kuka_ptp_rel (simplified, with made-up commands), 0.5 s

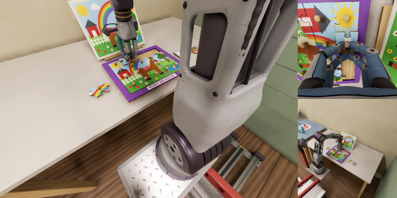R joints 8 7 115 0 56 -6, 746 -64 41, 3 0 -100, 100 -3 3, 7, tips 18 -12 147, 18 11 147, -18 6 146, -18 -6 146. Torso joints 124. Base. Camera 302 146 328, 49 -36 -79, -59 -81 0

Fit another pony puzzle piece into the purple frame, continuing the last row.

PTP_REL {A1 0.00, A2 0.49, A3 0.59, A4 0.01, A5 -1.09, A6 -0.51}
GRIP(0.0)
